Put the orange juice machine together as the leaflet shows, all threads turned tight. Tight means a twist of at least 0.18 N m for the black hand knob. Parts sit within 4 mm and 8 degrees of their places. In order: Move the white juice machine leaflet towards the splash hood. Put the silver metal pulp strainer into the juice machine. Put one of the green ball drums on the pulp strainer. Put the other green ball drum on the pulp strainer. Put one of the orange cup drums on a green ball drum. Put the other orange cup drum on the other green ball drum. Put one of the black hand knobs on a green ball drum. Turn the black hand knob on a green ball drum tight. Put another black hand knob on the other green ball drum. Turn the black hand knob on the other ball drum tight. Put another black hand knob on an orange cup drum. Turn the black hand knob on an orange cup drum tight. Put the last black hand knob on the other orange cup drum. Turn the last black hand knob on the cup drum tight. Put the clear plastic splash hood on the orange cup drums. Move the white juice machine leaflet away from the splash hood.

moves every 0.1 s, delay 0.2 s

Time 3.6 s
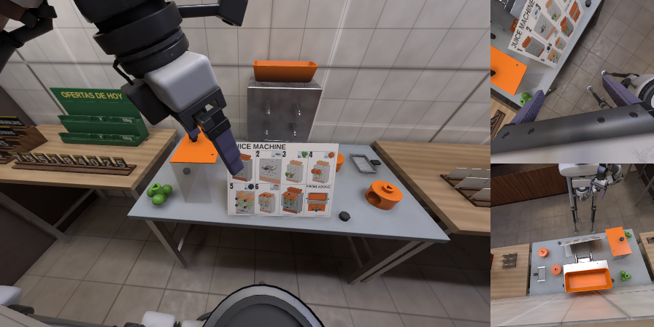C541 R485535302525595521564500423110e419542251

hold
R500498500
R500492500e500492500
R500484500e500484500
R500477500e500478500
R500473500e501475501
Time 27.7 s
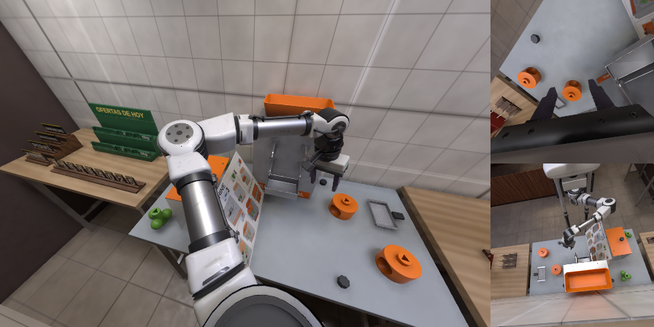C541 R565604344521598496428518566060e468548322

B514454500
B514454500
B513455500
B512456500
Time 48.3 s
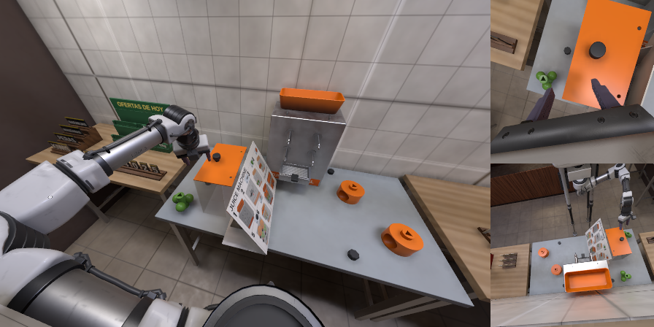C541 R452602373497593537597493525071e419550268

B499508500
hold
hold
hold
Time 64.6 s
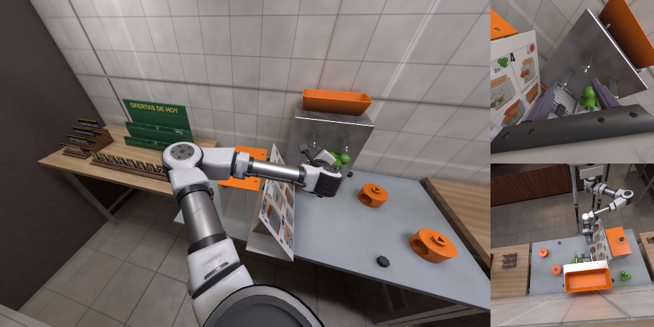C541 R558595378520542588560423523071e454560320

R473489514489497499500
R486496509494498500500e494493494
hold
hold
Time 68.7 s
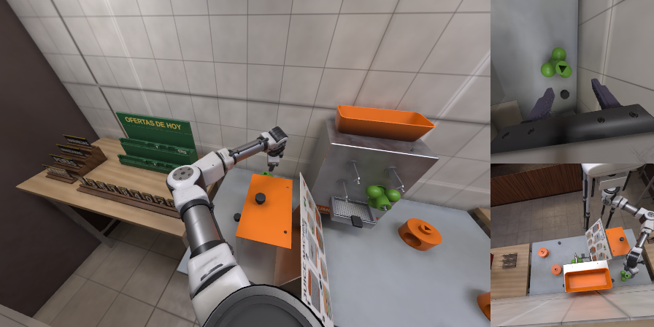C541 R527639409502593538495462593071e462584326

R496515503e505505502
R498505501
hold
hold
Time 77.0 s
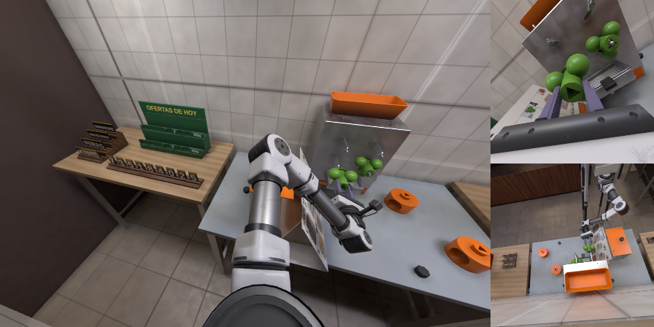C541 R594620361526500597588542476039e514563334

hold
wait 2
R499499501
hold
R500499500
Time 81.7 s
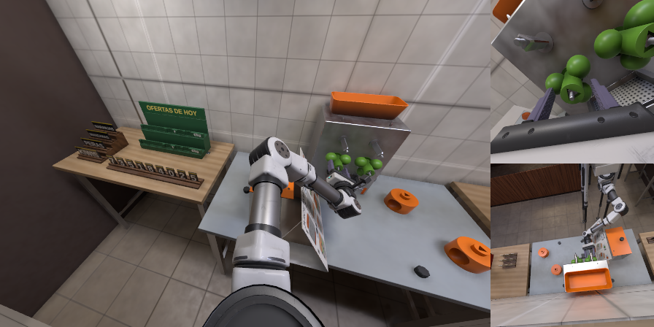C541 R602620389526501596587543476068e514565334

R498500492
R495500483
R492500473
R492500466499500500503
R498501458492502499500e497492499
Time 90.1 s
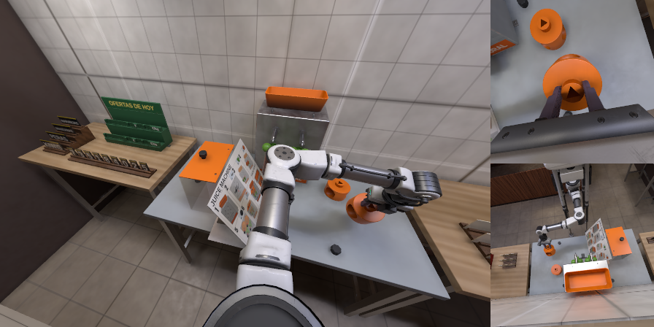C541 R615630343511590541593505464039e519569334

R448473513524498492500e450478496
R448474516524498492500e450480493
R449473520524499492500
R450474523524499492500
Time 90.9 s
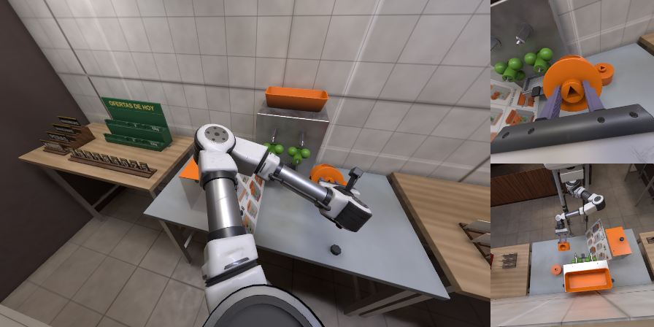C541 R570607358525536590596504472040e472552327

R465476525520500493500e469496483
R475482518515500495500
R487490510508500497500
hold
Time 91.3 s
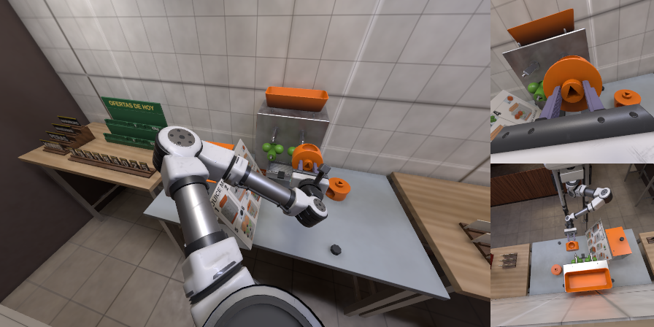C541 R554597369527505596596502473039e458551319

hold
hold
hold
R500498501501499500500
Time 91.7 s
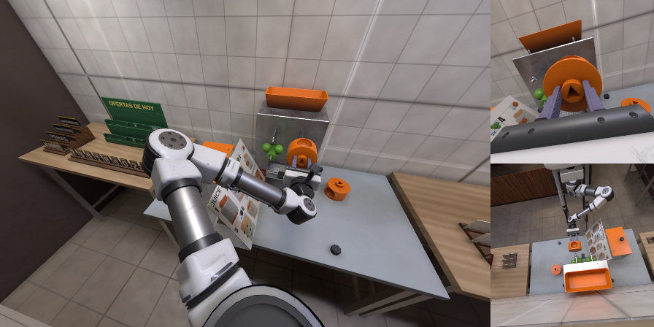C541 R551595371527501596596501473039e457551319

R501497505504499499500
R503497510506500499500
R503498511505500499500
R503498511503500499500
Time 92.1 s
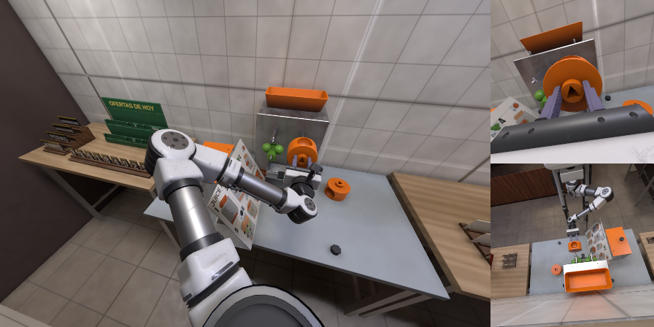C541 R552595372526498597597502474039e457552320

R503498509502500499500
R503499509
R503499509
R502499509
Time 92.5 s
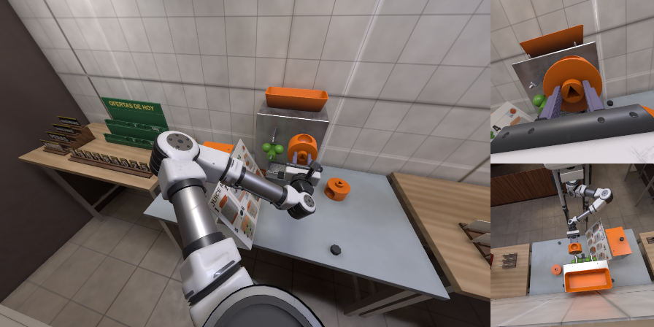C541 R553595377526494596597502474039e459554321

R502498509
R502499509
R502499510
R502499509
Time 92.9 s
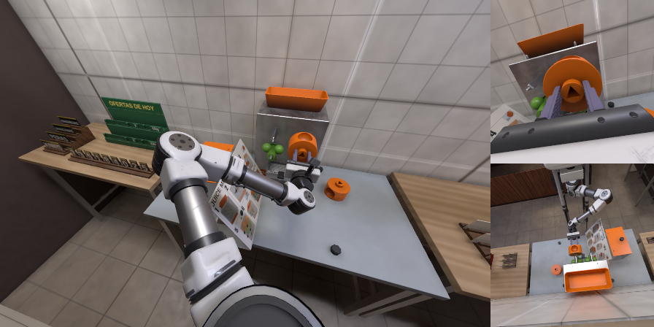C541 R554595381526495596597502474039e460554322

R502498505
hold
hold
R500498501
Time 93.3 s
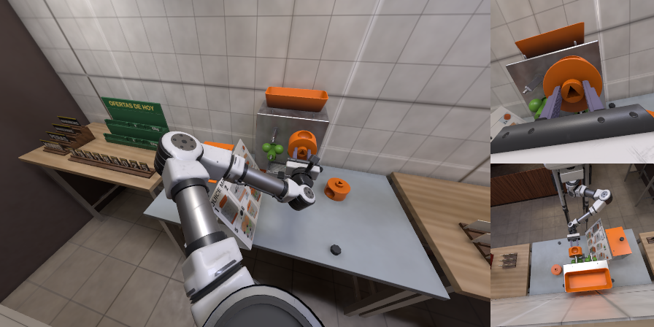C541 R555595383526495596597502474039e460554322

R502498509
R505498517
R506499522
R506499522
R506498521
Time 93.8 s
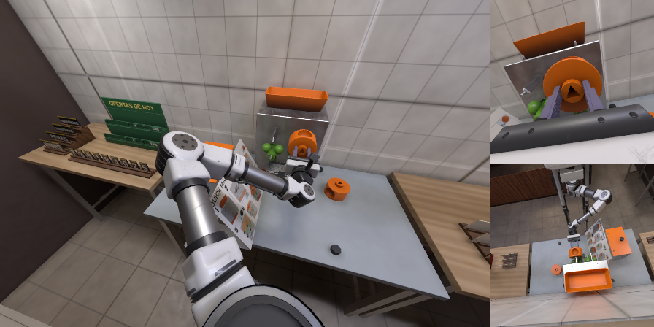C541 R556595388526495596597502474040e462555323

R506498520
R505498516
R503497511
R502497508
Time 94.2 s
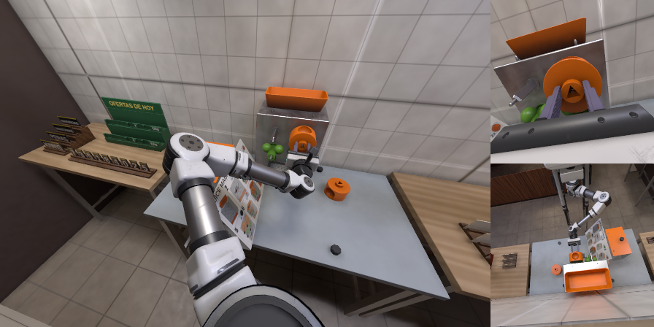C541 R558595395526495596597501474040e464557325

R502497507
hold
hold
R500498501501500500529
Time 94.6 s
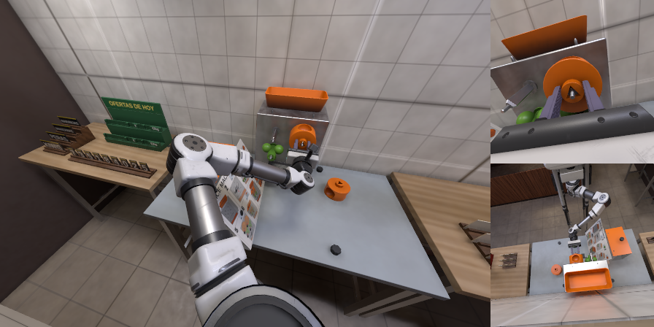C541 R559595399526495596597501474039e465557325

R500498500
hold
hold
hold
R500501500
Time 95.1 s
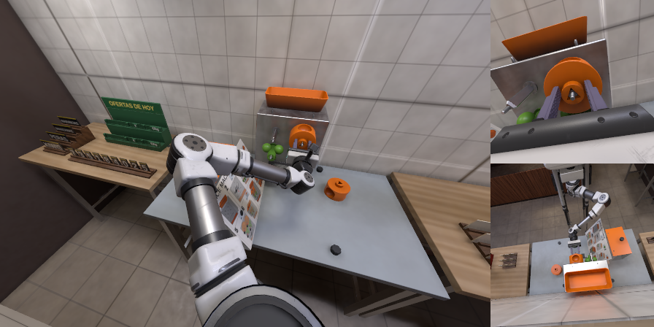C541 R559594399526494596597502474060e465557325

hold
hold
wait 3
R500501499
hold
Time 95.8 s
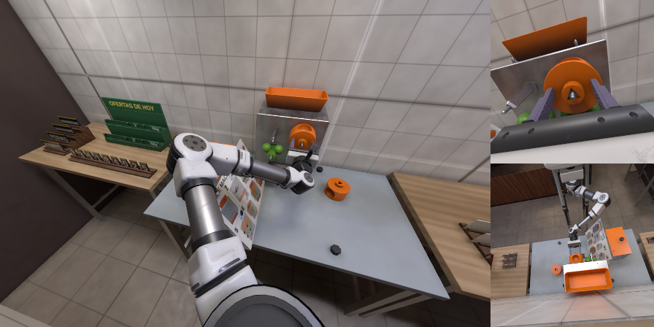C541 R559594399526494596597502474068e465557325

hold
hold
R498500493
R495500485
R493501475
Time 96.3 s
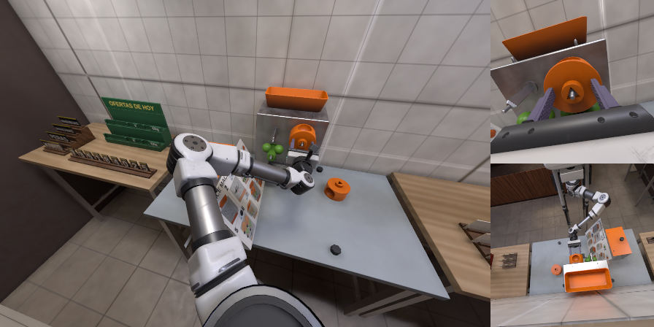C541 R559595399526494596597502474068e465557325

R493503468499500500503
R499512465493501500500
R506521467485502501500e500496498
R516531473479502501500e508497503
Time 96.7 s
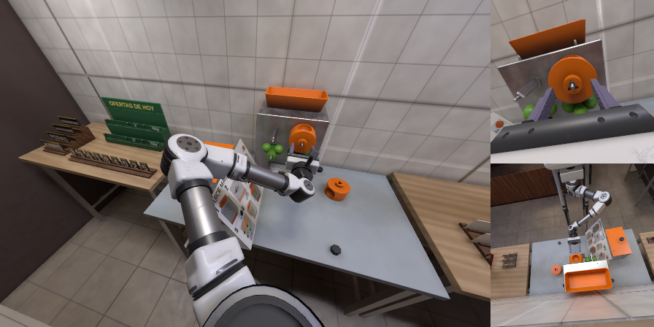C541 R557596387526495596597501474068e461557323

R524537480475502501500
R529541486473502501500
R530542491472502501500
R531543495472501501500
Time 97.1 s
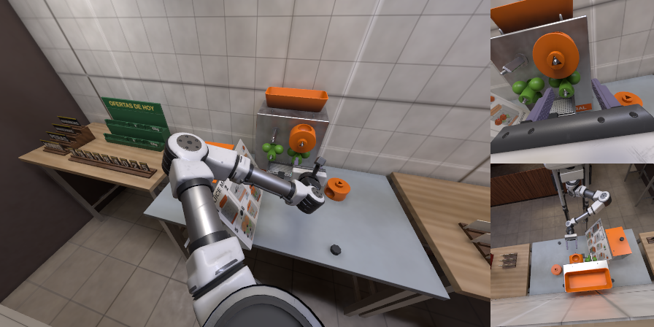C541 R564609377529525592596494472071e466557326

R532543497472500502500
R532542498472500502500
R532542499472500502500
R532542499473499502500
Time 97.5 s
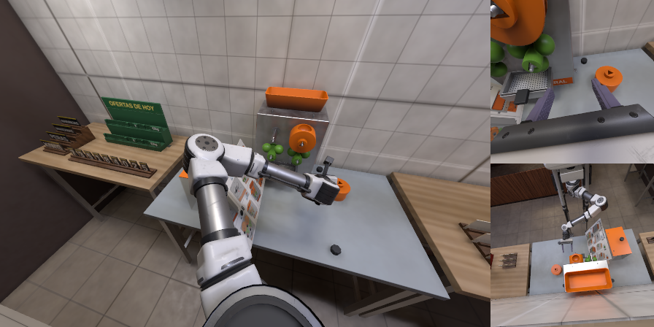C541 R575624375529555578596486475071e474560329

R532541498474499503500
R526534497478499503500
R519524496484499502500e524511504
R509512497491499501500e514506502
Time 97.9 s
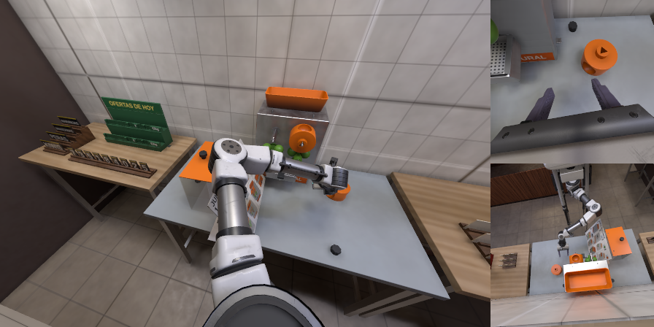C541 R588642375526582552597481482071e488567334

R503504499
hold
hold
B503498500
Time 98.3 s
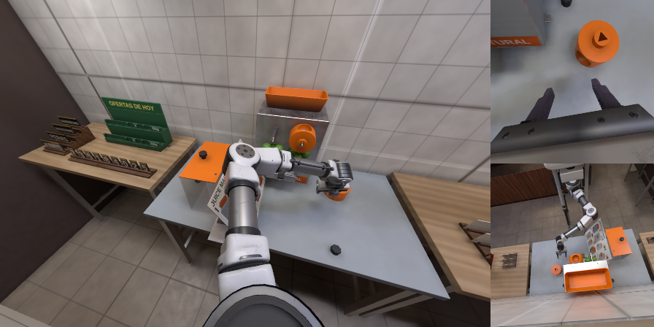C541 R594649374523589539597481486071e495570335

B512491500
B524481500
B536471500
B542466500
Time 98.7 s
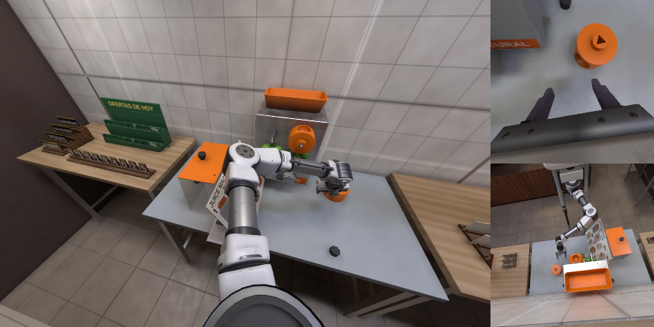C540 R594648374524589539597480486071e495571336

B543466500
B538470500
B529477500
B516487500
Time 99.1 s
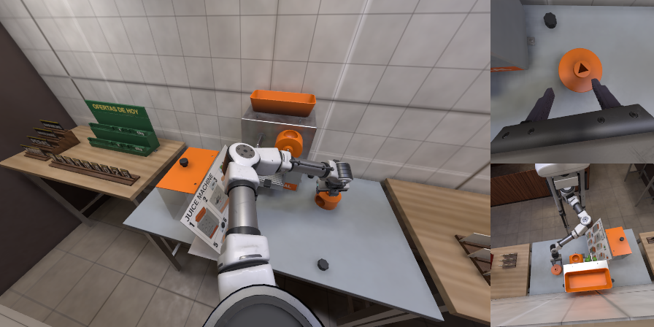C541 R593649374523589539597481486071e494570335

hold
hold
hold
hold
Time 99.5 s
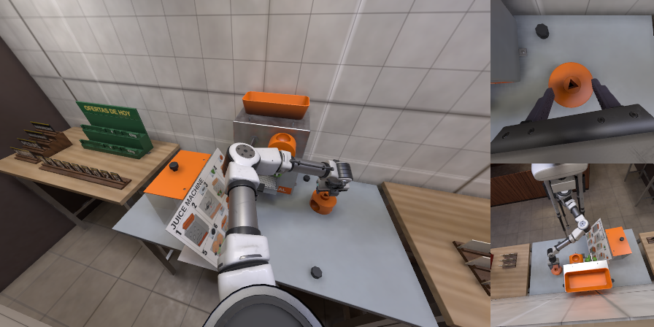C541 R594649374523589539597481486071e495570335

hold
hold
hold
R501502501497500502500
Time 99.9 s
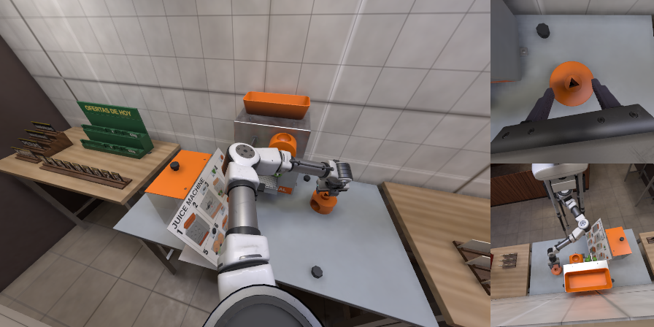C541 R594649374523589539597481486071e495570335

R502504501493500504500
R503506502488500507500
R503507503485500509500
R504508503483500510500
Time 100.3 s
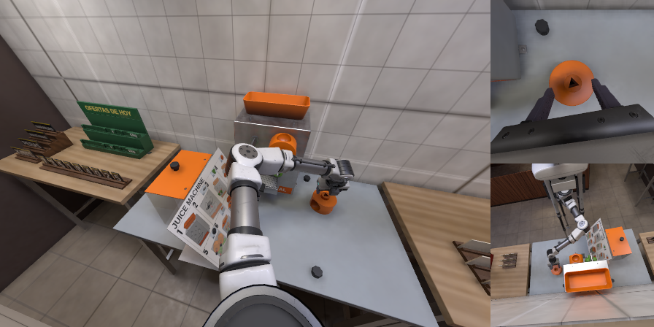C541 R594650375518593531598485488071e499572335

R503509503483500510500
R503510502485500509500
R503512502487500508500
R502516501492500505500
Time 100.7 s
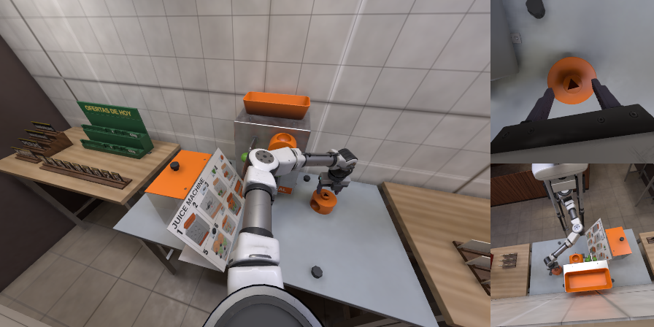C541 R595654376505600508599496490071e512577335

R501517500497500502460e511508498
R500513500500500501460
R500506501500500500460
R500503500
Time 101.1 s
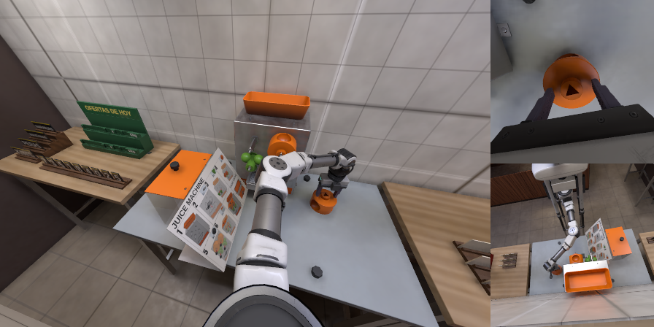C541 R596660376500600500600500490071e518581334

R499501500500500500468
R500500500
hold
hold
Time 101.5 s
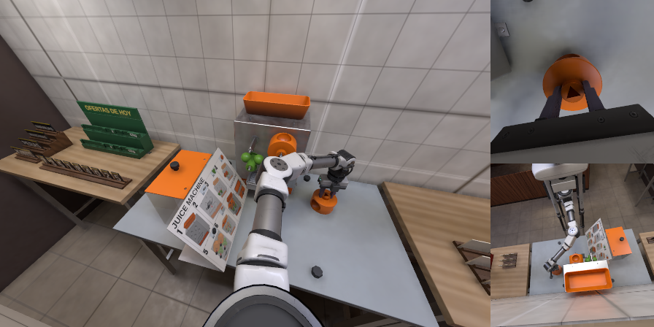C541 R596661376500600500600500490040e518581334

hold
R500488500
R498476499501500500500
R491461493505501499500e475473503
R483454486509501498500e460463503
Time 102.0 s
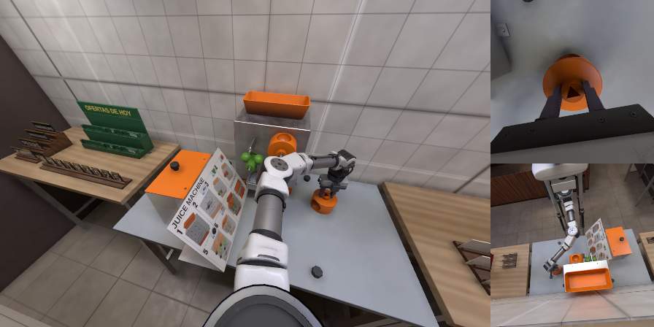C541 R596658376500600500600500490039e517579334

R476452483516502496500e448456500
R473455481521503495500e446454495
R470459479524503494500e447454489
R469461479524503494500
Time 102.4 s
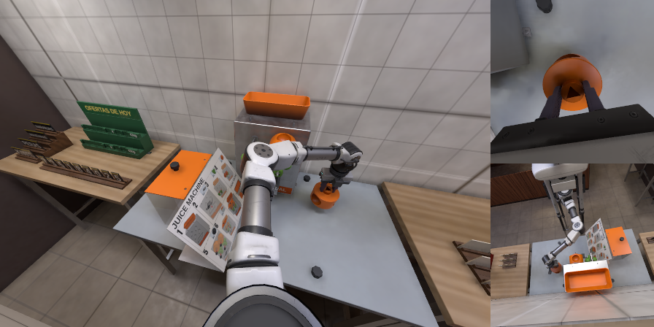C541 R588640371504598518599498488039e498563334

R472472481520503496500
R478482485515502498500e472486490
R488492491508501499500e484499496
Re494502499
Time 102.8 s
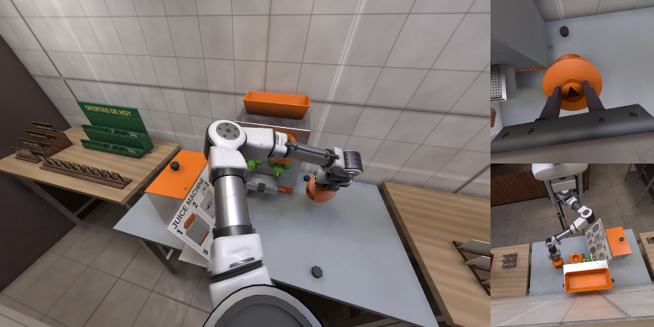C541 R577626363513587547598495483039e482550329

hold
hold
B499501500
B492505500
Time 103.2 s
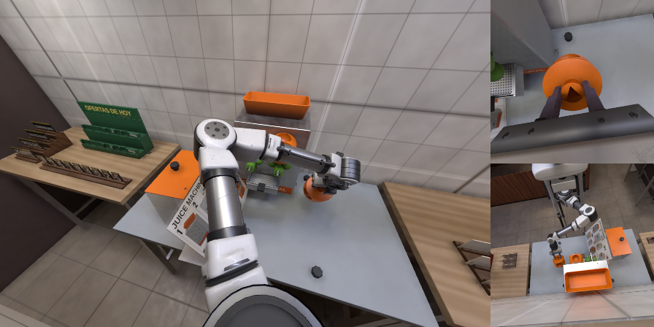C541 R575625361513585551598496482039e480550329

B481512500
B467520500
B456526500
B450530501
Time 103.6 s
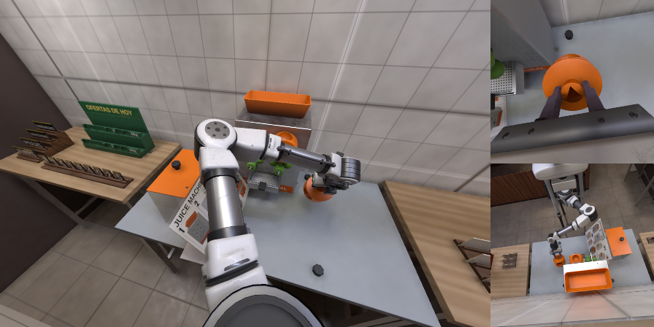C541 R574626361513585551598496482039e479550328

B449530501
B453528500
B461523500
B473517500
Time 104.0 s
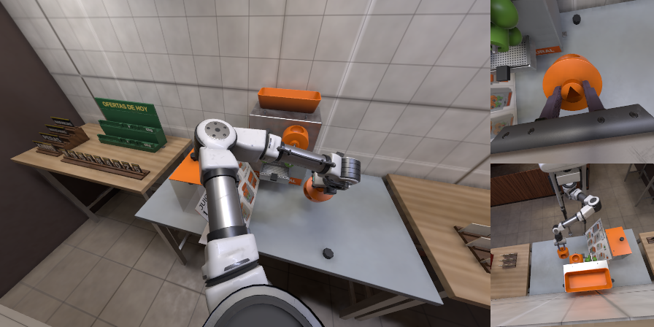C541 R575625362513585551598495482039e478550327

B487508500
hold
hold
hold
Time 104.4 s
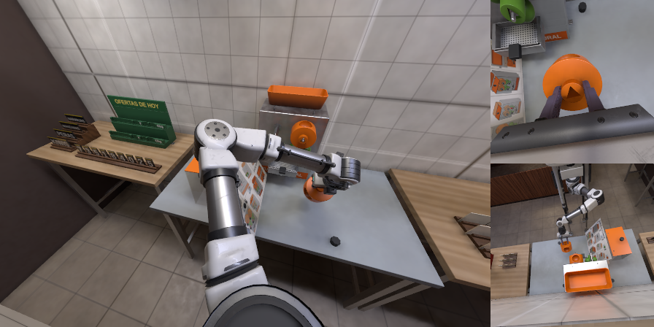C540 R575625362513585551598495482039e481550329

hold
hold
hold
R491495503505501499500
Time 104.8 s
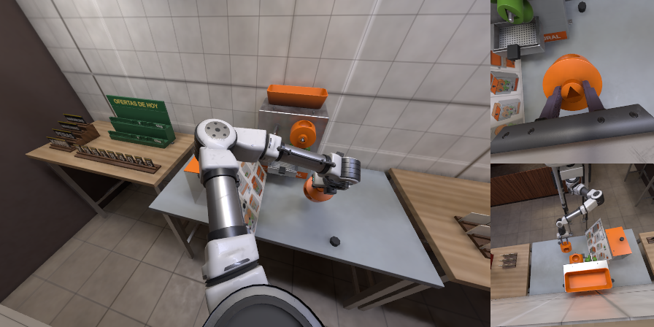C541 R575625362513585551598496482039e480550329

R480490507511501498500e475504494
R467483512518501497500e460508489
R459479515522502496500
R455477515524502495500
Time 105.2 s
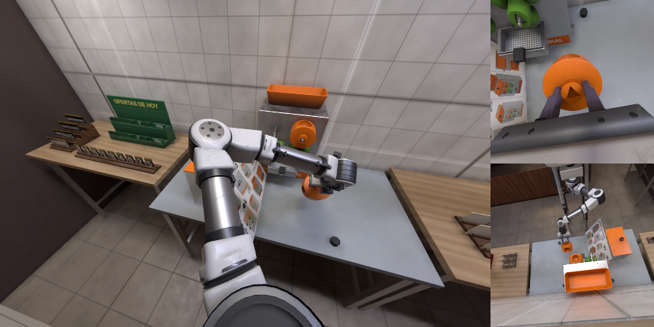C541 R570623364515579559598496480039e471552326

R454476514524502496500
R455475512524502496500
R455474512524502496500
R455473509524501496500
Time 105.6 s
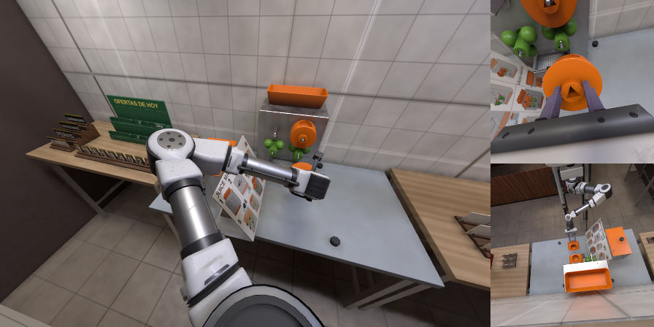C541 R551613370522554581597497476039e451552315

R454472507525501497500
R454471505525500497500
R458472506524500497500
R474479518518500497500
